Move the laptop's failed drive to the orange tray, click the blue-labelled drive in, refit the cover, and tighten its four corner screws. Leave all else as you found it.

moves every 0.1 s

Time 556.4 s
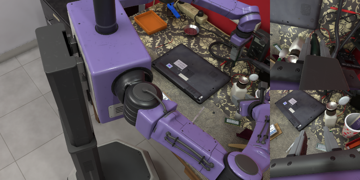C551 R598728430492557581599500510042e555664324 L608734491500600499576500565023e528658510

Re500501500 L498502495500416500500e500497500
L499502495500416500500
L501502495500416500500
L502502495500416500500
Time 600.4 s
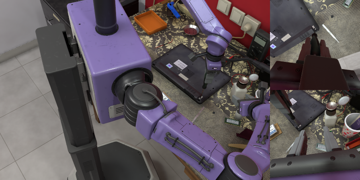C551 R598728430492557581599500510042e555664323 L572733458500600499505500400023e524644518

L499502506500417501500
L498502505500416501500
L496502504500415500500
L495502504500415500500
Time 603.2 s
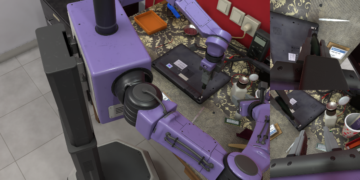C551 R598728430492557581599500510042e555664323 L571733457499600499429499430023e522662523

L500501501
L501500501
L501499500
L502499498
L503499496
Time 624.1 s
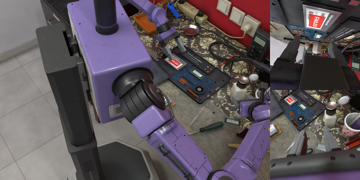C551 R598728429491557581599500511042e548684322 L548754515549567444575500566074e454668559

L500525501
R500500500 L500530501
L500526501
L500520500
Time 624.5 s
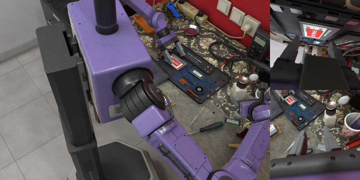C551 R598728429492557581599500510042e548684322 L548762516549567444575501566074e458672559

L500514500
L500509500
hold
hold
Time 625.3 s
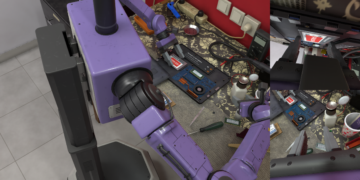C551 R598728429492557581599500510042e548684322 L548765515549567443575501566069e459674558

L500501500500500500490
L500501500500500500490
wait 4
L500500500
L500498500
L500497501
L500495500
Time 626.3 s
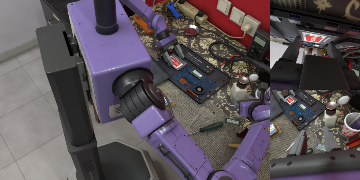C551 R598728429492557581599500510042e548684322 L548765515548567443575501566069e459674558

L500494500
L500493500
L500496500
L501497501
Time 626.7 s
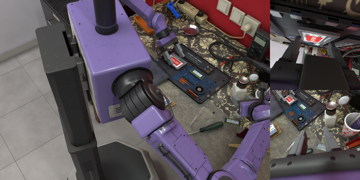C551 R598728429492557581599500510042e548684322 L548763515548567443575501566069e458673559

L501496501
L500494500
L500489500
L499482501
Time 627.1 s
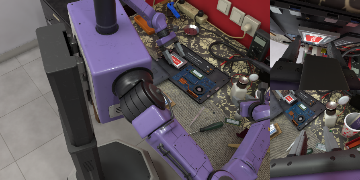C551 R598728429492557581599500510042e548684322 L549762516548567443575501566069e458672559

L496471510
L493464519500499502500
L491470525500489512500
L490483526500478524500
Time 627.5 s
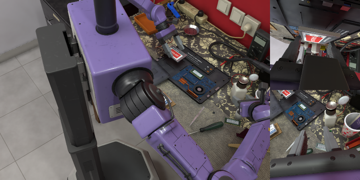C551 R598728429491557581599500511042e548684322 L547754519548567444575501566069e452667559

L489494529501466534500
L486501539503456540500
L483503550505447543500
L479503560508439542500
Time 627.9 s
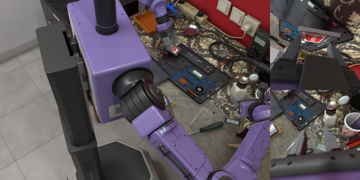C551 R598728429492557581599500510042e548684322 L543752530536585462537524590069e450663559

L477503565512434539500
L476502568516431534500
L476501568520429529500
L476499569524428523500
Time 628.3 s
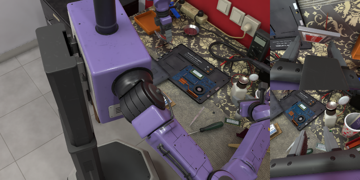C551 R598728429492557581599500510042e548684322 L535753550515599493462512592069e452662560

L476498569528428517500e520501501
L475497568532429512500e521502501
L475496567536430506500e524505500
L475495567541432501500
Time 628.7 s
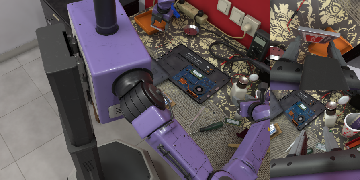C551 R598728429492557581599500510042e548685322 L528752571491596526410481539069e457662560

L476494562545435496500
L480494552548439491500
L483499543547448489500
L485512539536463490500
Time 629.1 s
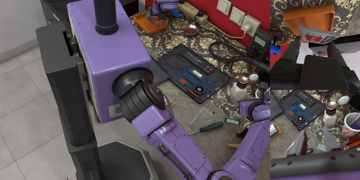C551 R598728429492557581599500510042e548684322 L521751588468577554407486466069e467664559

L487521535524478493500
L491520525512489496500
hold
hold
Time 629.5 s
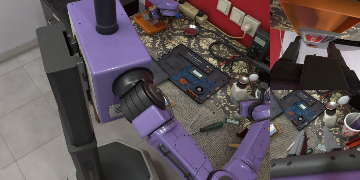C551 R598728429492557581599500510042e548684322 L518756597461567562415500447069e472668558

hold
hold
hold
L497512503
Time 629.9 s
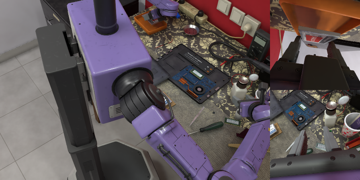C551 R598728429492557581599500510042e548684322 L518756597461567563415500447069e473668558

L495523506501501501500
L494527505
L497523503
L499517501
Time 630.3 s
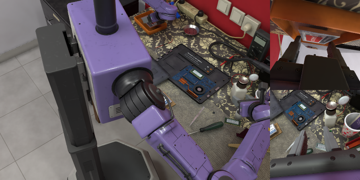C551 R598728429492557581599500510042e548684322 L516763599460566563415500447069e475672557

L499513500
L500508500
L499505500500500500510
L500502500500500500506
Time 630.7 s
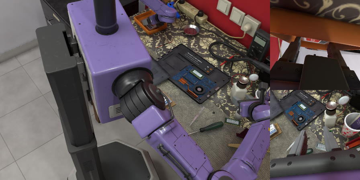C551 R598728429492557581599500510042e548684322 L516767599461566564415500447079e476673556

L500501500
hold
hold
hold
L500494500
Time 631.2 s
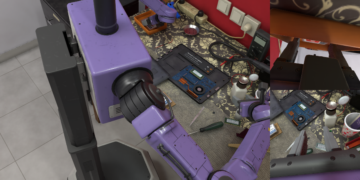C551 R598728429492557581599500510042e548684322 L516767599461566564415500447075e476674556

L500487500
L500478500
L500470497
L500461486
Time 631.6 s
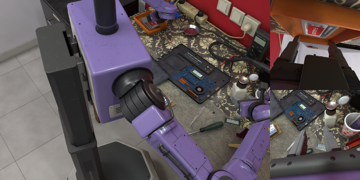C551 R598728429492557581599500510042e548684322 L516762599461566564415500447075e474671557

L501455473498502502500
L500464466487512514500
L500478464474524528507e497486502
L499492454463535539500
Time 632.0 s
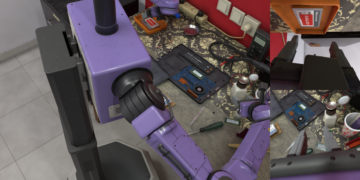C551 R598728429492557582599500510042e548684322 L516750589459569559410480461082e470664559

L500499442456541543500
L501501430453545543500
L501500424450547540500
L500500421448548537500
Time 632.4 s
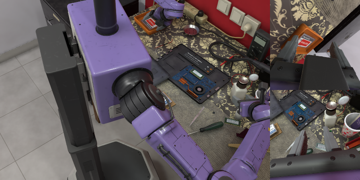C551 R598728429492557581599500510042e548685322 L517750568451575544426437524082e475661558

L500500421447549534500
L500501421446550531500
L501501421444550528500e526500491
L501501421443551524500e525502491
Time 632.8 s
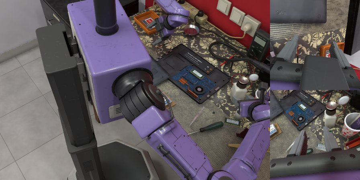C551 R598728429492557581599500510042e548685322 L517750545444578528476453585082e483659556

L501500421442551521500e522506491
L501500420441551517500e523507490
L501500420440551514500
L501500420439551510500
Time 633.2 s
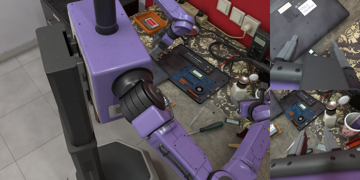C551 R598728429492557581599500510042e548684322 L518750524440579512525504597082e490661553

L501500420438551506500
L502500420438550502500
L502500420437550499500
L502499420437549495500
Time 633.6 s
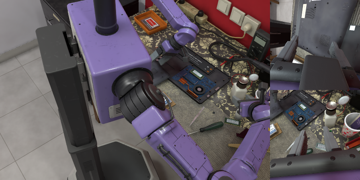C551 R598728429492557581599500510042e548684322 L518750496437578492569560540082e497665549

L503499420437549492500
L503499420437548488500
L503499421437547485500e515530482
L502499430437546482500
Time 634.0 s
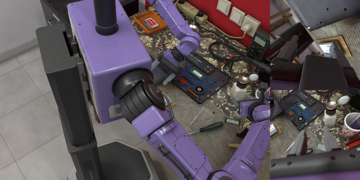C551 R598728429492557581599500510042e548684322 L519750473437573474576551461082e503671544

L501499439439543480500
L502504445450534481500
L502509448464523485500
L502510461479513491500
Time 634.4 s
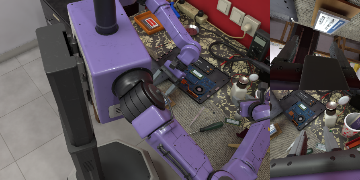C551 R598728429492557581599500510042e548684322 L520751456438568460559507420082e506680539

L501507475
hold
L500501496498500499500
hold
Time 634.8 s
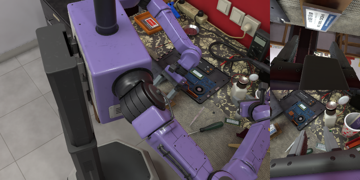C551 R598728429492557581599500510042e548684322 L520752451438567458557501418082e507683536

hold
L500513500
L500524499500500499500
L499528499
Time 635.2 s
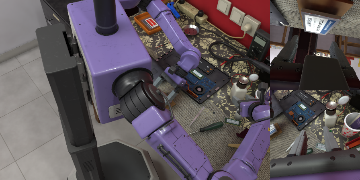C551 R598728429492557581599500510042e548685322 L520756451439567458557500418082e507684536

L499524500
L500518500
L500514500
hold
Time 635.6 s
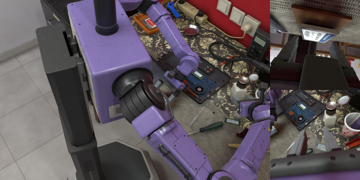C551 R598728429492557581599500510042e548684322 L520762451439567458557500418082e508687534

hold
L500502500
L500501500500499500460
L500500500500499500460
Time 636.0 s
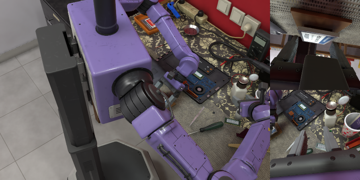C551 R598728429492557581599500510042e548685322 L520763451439567458557500418070e507687533

L500500500500500500460
L500500500500500500490
L500500500500500500490
L500500500500500500490
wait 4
L500493500
L500484501
